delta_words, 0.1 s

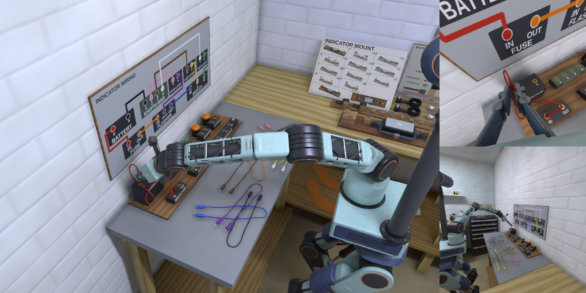R -269 856 892, -54 70 47, 67 1 75, 11. Base. Camera 1009, 0 63 77, 100 0 0

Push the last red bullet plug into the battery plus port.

R left 5 down 12 away 6 tipaway 3 ccw 1 tipleft 2 close 11 B500500500
